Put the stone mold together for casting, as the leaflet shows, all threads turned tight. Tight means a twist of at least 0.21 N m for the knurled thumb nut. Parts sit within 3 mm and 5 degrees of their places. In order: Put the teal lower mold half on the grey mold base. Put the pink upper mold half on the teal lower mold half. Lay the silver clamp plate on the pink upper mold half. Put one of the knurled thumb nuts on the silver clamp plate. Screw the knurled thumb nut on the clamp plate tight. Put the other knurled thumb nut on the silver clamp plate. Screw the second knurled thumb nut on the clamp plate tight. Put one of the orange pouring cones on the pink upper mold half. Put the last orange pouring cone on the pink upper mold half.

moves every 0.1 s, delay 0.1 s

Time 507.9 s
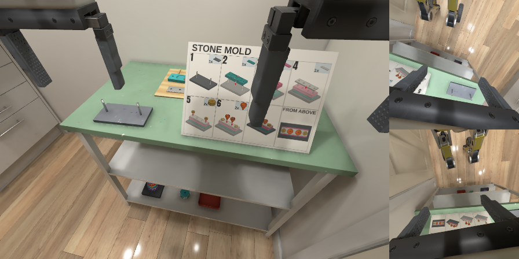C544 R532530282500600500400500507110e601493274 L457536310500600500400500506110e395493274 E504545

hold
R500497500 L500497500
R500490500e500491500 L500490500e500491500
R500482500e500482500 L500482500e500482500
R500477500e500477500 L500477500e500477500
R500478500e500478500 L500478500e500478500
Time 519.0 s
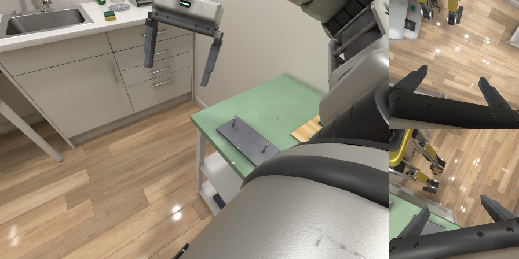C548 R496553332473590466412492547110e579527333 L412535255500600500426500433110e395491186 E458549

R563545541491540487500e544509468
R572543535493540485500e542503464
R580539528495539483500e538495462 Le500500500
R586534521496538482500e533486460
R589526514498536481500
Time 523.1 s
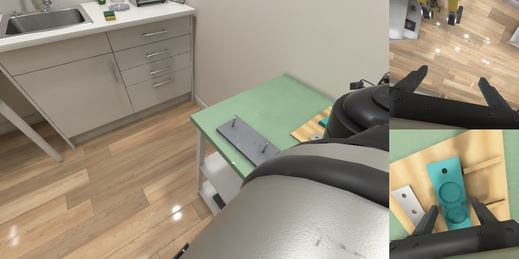C548 R635619347500600500588500547072e611524292 L412535255500600500426500433110e395491186 E458549

hold
hold
R500500500500500500460
R500500500500500500460
R500500500500500500460
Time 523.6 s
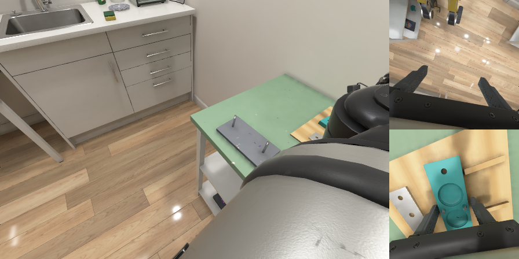C548 R635620347500600500588500547058e611524292 L412535255500600500426500433110e395491186 E458549

R500500500500500500490
R500498500500500500490
R500491500500500500490
R500480500
R496466499
R489457498e503480482
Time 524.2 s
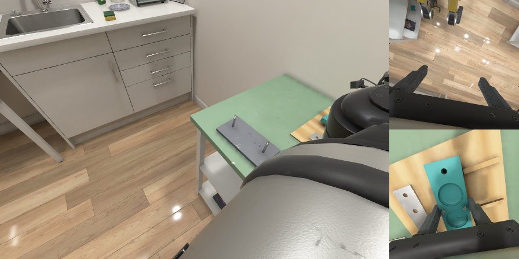C548 R635614347500600500588500547058e612522290 L412535255500600500426500433110e395491186 E458549

R474460496500499500500e501476480
R457471495500498501500e499477483
R445484493499496501500
R441494492499496500500
R440498492500496500500
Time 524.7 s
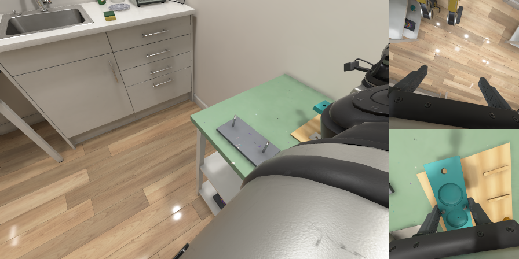C548 R615599344500600500586500551058e612510281 L412535255500600500426500433110e395491186 E458549

R440499492500496501500e497492502
R440499493500496501500e498496505
R441499493500496501500e497498511
R446498493500497501500e496499514
R454498494500498501500e497502514
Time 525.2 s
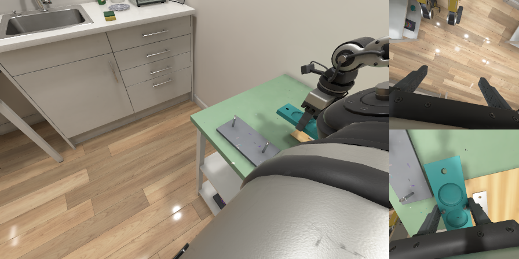C548 R584599340500600500582500557058e610505284 L412535255500600500426500433110e395491186 E458549

R467499495e498503511
R480500497500499500500e499503508
R490500499
hold
hold
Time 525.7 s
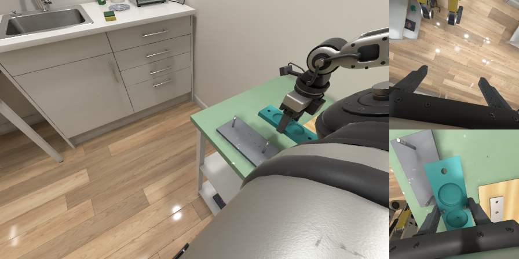C548 R571599338500600500581500558058e609506289 L412535255500600500426500433110e395492186 E458549

hold
R492500501
R482502503
R470504505
R462505506
R459505507
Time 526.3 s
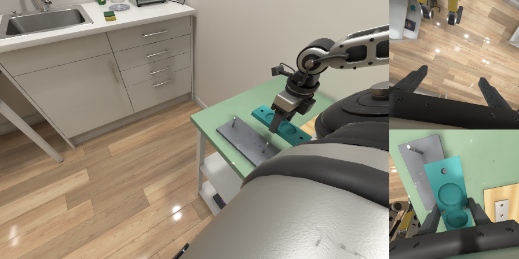C548 R564600340500600500581500558058e608509294 L412535255500600500426500433110e394492186 E458549

R462505506
R472504505500501501500
R482502503
R492500501
hold
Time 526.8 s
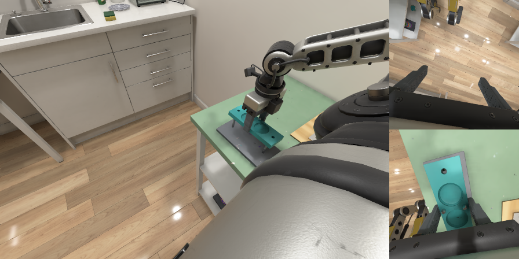C548 R548602342500600500582500557058e603517307 L412535255500600500426500433110e395492186 E458549

hold
hold
R500501500
R500503500500499500500
R500505500
R500505500
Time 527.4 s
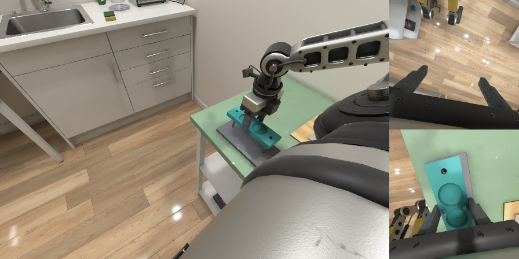C548 R547603342499600500581501558058e603518308 L412535255500600500426500433110e395492186 E458549

R500505500
R500505500
R500505500
R500505500
R500505500
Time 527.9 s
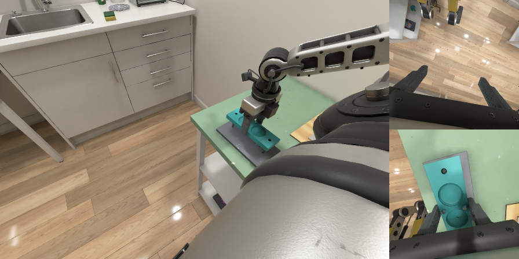C548 R547606342499600500581501558058e602519309 L412535255500600500426500433110e395492186 E458549

R500505500
R500505500500500499500
R500505500
R500505500
R500505500
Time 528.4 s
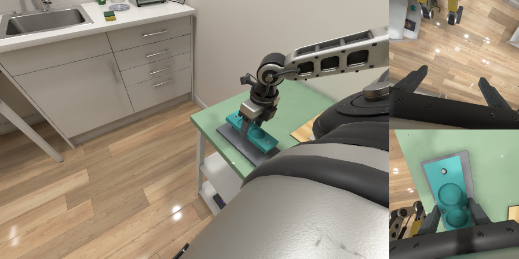C548 R547609342500600500581500558058e602520311 L412535255500600500426500433110e395492186 E458549

R500505500
R500505500
R500505500
R500505500
R500505500
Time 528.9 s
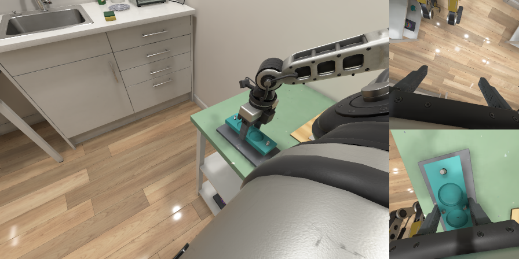C548 R547612343500600500581500558058e601521312 L412535255500600500426500433110e395492186 E458549

R500505500
R500505500
R500505500
R500505500
R500505500
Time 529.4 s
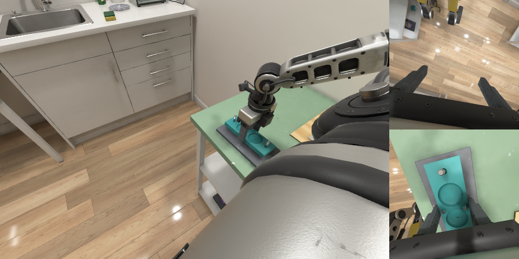C548 R547615342500600500581500558058e600522313 L412535255500600500426500433110e395492186 E458549

R500505500
R500505500
R500505500
R500505499
R500504499
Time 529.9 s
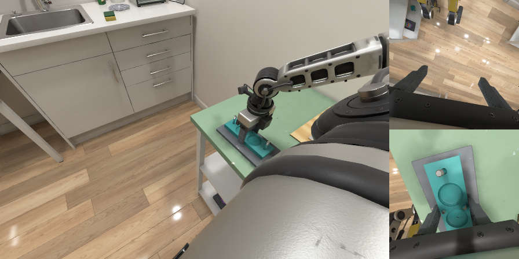C548 R547618343500600500581500558058e600523314 L412535255500600500426500433110e395492186 E458549

hold
R500499500
hold
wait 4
R500500500500500500511
hold
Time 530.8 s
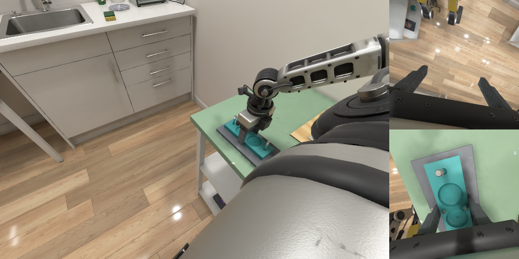C548 R547618342500600500581500558060e600523314 L412535255500600500426500433110e395492186 E458549

hold
hold
R500495500
R500486500
R504473500
R510461500
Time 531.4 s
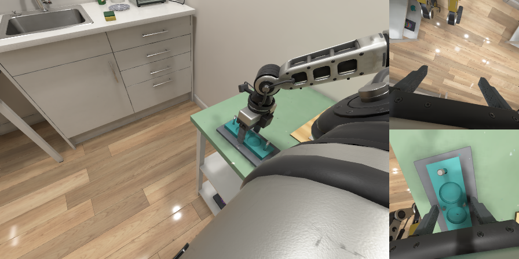C548 R547614342500600500581500558069e600522313 L412535255500600500426500433110e395492186 E458549

R525462499
R543475499500501500500
R556489499500501500503
R561496500500501500500e509481465
R562499499500502500500e508487467
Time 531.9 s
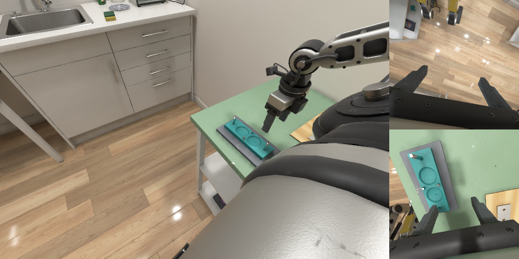C548 R567601342500600500582500557072e606508298 L412535255500600500426500433110e395492186 E458549

R562500498500502500500e506491472
R562500495500502500500e505494474
R562500491
R560500484500501499500
R558500478500502499500
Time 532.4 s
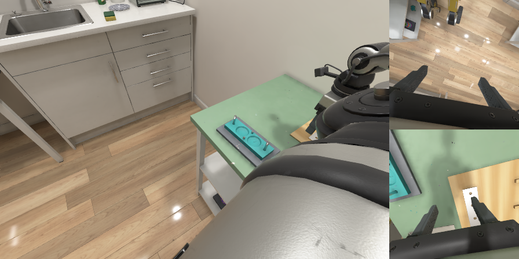C548 R600601339499600500584500554072e609504282 L412535255500600500426500433110e394492186 E458549

R553500471e504502469
R549500464500502500500
R543500457
R538500452499501500500e495491471
R534501449499502500500e491482481
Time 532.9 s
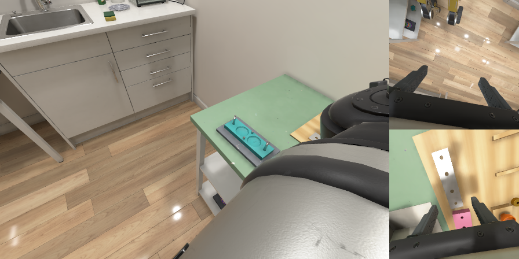C548 R626601321499600500586500552072e611504266 L412535255500600500426500433110e394492186 E458549

R533502448e488474496
R532504451500501499500e490478503
R529508457500501499500e496491502
R522510466e501502498
R514510477e502505498
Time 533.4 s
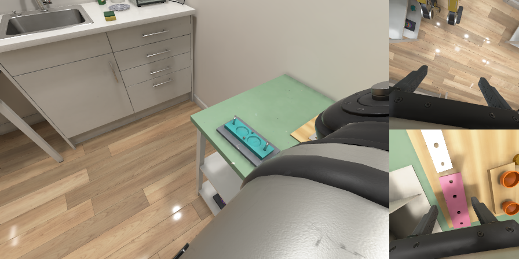C548 R642604295500600500587500549072e607496261 L412535255500600500426500433110e395492186 E458549

R508506488e502504499
R503502496
hold
hold
R499510500e502504507
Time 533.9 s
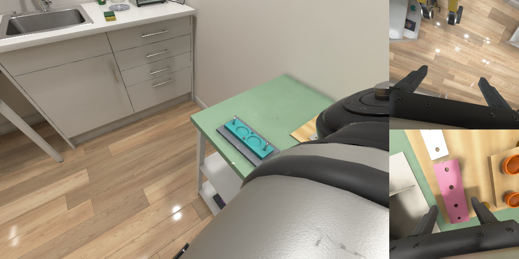C548 R645606291500600500587500549072e607497261 L412535255500600500426500433110e394492186 E458549

R499520501e505509513
R500527501e508515513
R501528501
R500524500
R499516500
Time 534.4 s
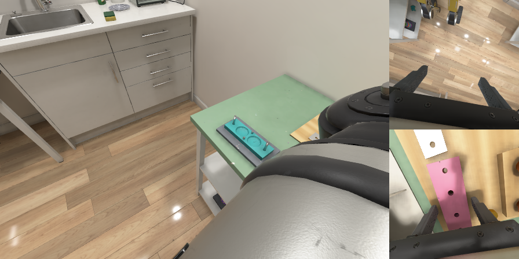C548 R645617291500600500587500549072e610503265 L412535255500600500426500433110e394492186 E458549

R500507500
R500502500
hold
hold
R500500500500500500460
R500500500500500500460
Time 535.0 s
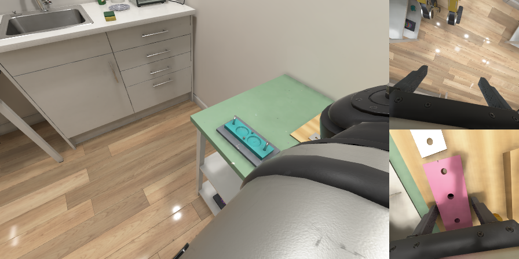C548 R645620291500600500587500549072e611506266 L412535255500600500426500433110e394492186 E458549

R500500500500500500460
R500500500500500500490
R500498500500500500490
R500489500500500500490
R500476501
R498461506
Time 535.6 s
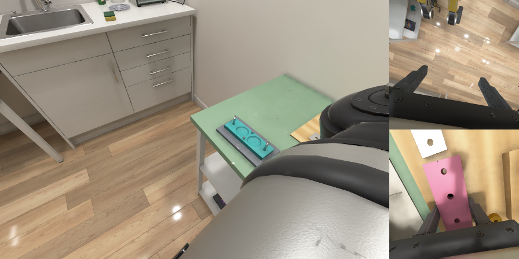C548 R645617291500600500587500549058e610503265 L412535255500600500426500433110e394492186 E458549

R494452516e483464507
R487461534e484469523
R481477551500499500500e489482534
R477491560e493494539
R477497562500498501500e494501539
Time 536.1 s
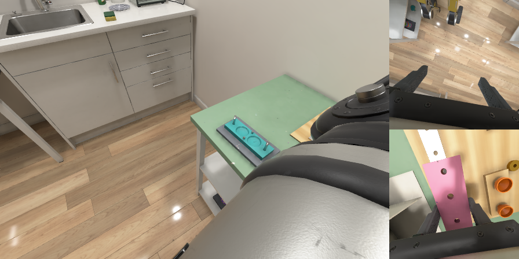C548 R639600308501600499587500550058e603490278 L412535255500600500426500433110e395492186 E458549

R475500562501498500500
R472500560501498500500
R464500554
R455500546500498500500
R445501535
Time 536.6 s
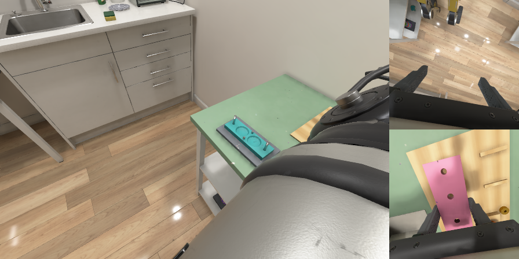C548 R625599336500600499585500552058e600492294 L412535255500600500426500433110e394491186 E458549

R440501525501498500500
R436501516e482490517
R434500509501498501500
R434501503500498501500
R434501498500498500500
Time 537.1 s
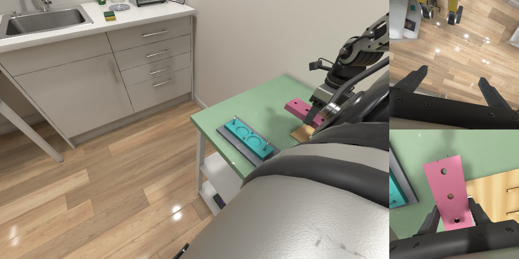C548 R590601349500600500583500556058e586486308 L412535255500600500426500433110e394492186 E458549

R433501494
R434501491500499501500
R439501489500499501500
R447501489500499501500
R461500491
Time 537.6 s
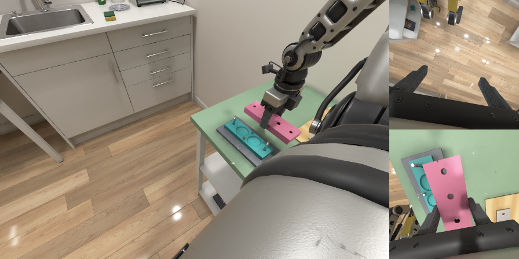C548 R559602345501600500582500558058e569481317 L412535255500600500426500433110e394492186 E458549

R475500495e485499505
R488499498e497500501
Re501500499
hold
hold
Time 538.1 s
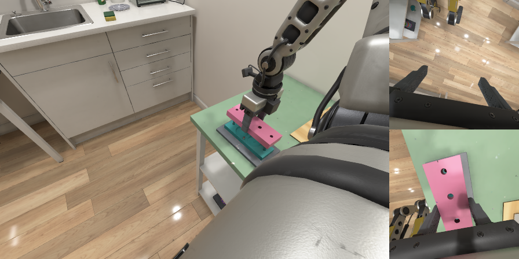C548 R547602342500600500581500558058e560480320 L412535255500600500426500433110e394492186 E458549

hold
hold
R500501500
R500503501e502503502
R500504501e504505503
R500505500e503505503
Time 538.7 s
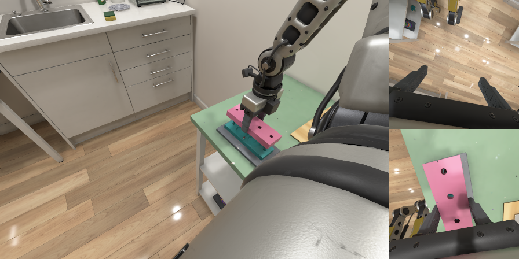C548 R547603343500600500582500558058e561480321 L412535255500600500426500433110e395492186 E458549

R500505500e501504503
R500504500
R500497500
hold
hold
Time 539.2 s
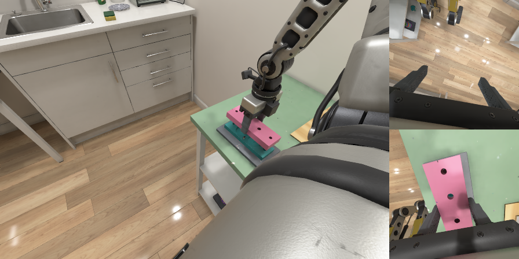C548 R547604343500600500581500558058e562482322 L412535255500600500426500433110e395491186 E458549

hold
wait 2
R500500500500499500500
R500500500500497500500
R500500500500499500500
R501500499500503500500
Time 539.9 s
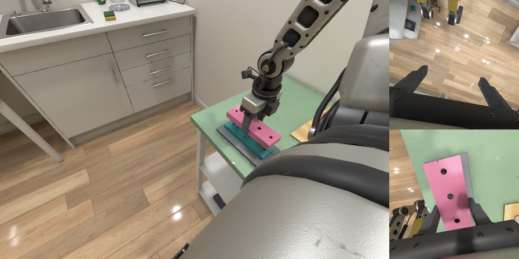C548 R547604343500600500580500559058e562482322 L412535255500600500426500433110e395491186 E458549

hold
R501500499500498500500e506502500
R500500500e507502500
R499500501500502500500e502502501
R499500502e499501500
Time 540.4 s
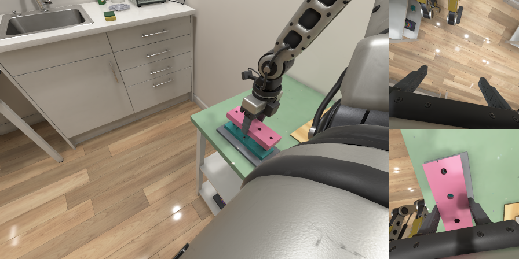C548 R547605342500600500581500559058e563483322 L412535255500600500426500433110e394492186 E458549

R499499501500498500500
R500500501
R500500500500500500500
R500502500
R500504499
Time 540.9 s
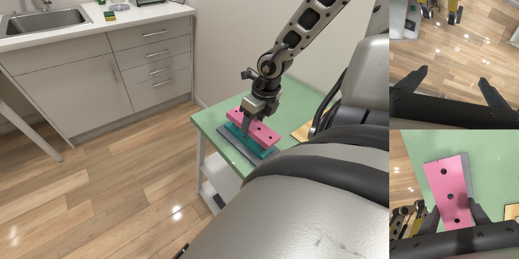C548 R547605343500600500581500559058e564483322 L412535255500600500426500433110e394492186 E458549

R500505500
R500505500
R500505500
R500505500501501500500
R500505500
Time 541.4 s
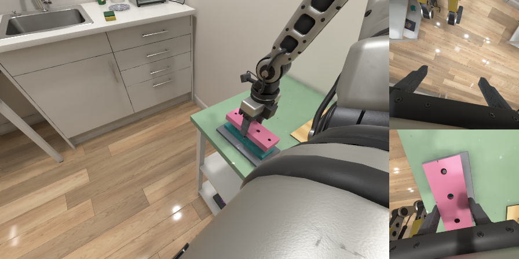C548 R547607343500600500581500559058e562484324 L412535255500600500426500433110e395491186 E458549

R500505500500500500500
R500505500
R500505500
R500505500
R500505500
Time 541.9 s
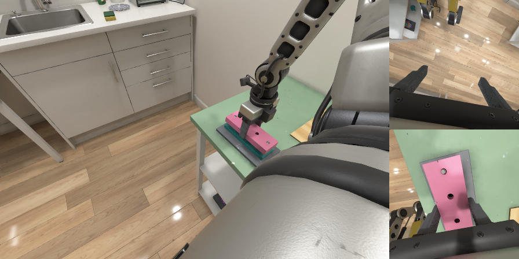C548 R547610343500600500581500558058e560486326 L412535255500600500426500433110e394492186 E458549

R500505500
R500505500
R500505500
R500505500
R500504500
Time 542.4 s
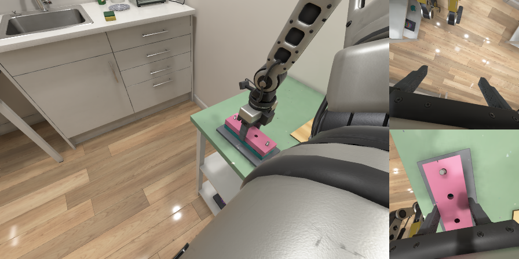C548 R547614343500600500581500558058e557489329 L412535255500600500426500433110e395492186 E458549

hold
hold
R500500500
hold
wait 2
R500500500500500500511
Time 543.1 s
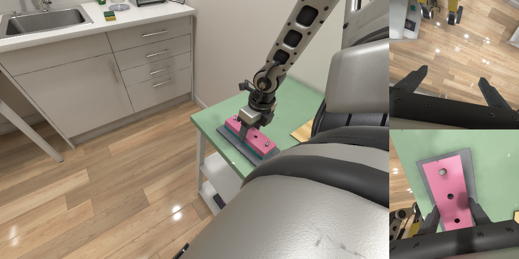C548 R547614343500600500581500558058e557489329 L412535255500600500426500433110e395492186 E458549

hold
hold
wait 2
R500492500
R501483500
R510472501
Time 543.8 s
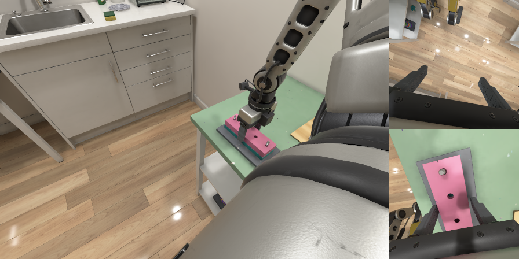C548 R547612343500600500581500558069e559486326 L412535255500600500426500433110e395492186 E458549

R523466502
R540474503
R555490504500501500487
R563499503
R564501501
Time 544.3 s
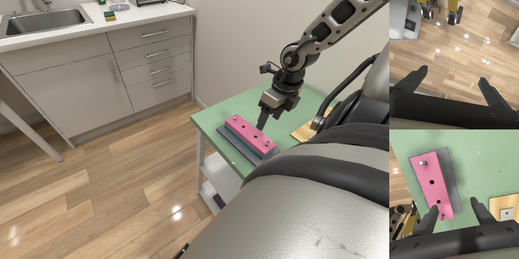C548 R562601344500600500582500558058e578482313 L412535255500600500426500433110e395492186 E458549

R564500495500501499500
R563500489
R562501482
R559502477500501499500
R553506475
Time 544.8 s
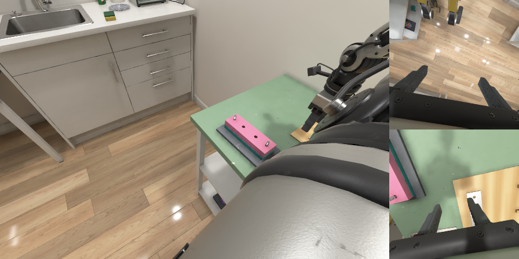C548 R596601340500600501582500557056e594487298 L412535255500600500426500433110e395492186 E458549

R547510477
R535511483
R522509489
R511505495
hold
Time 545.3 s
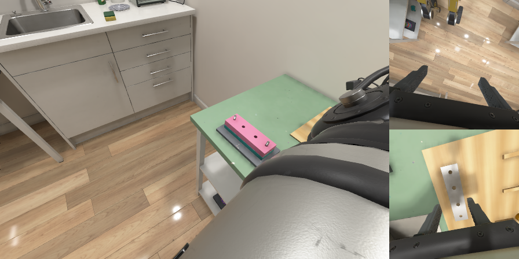C548 R617605330500600501583500556056e602492289 L412535255500600500426500433110e394492186 E458549

hold
R500500500
R500501500
R500508500
R500517500
R500526500
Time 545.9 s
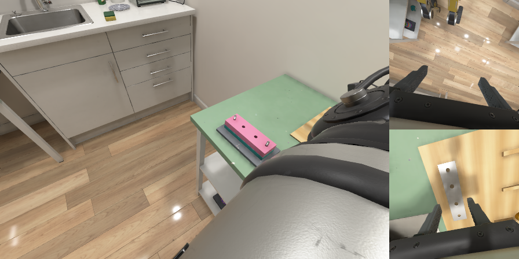C548 R618607329500600500583499556056e602493290 L412535255500600500426500433110e395492186 E458549

R500531501
R500527501
R500518500
R500509500
hold
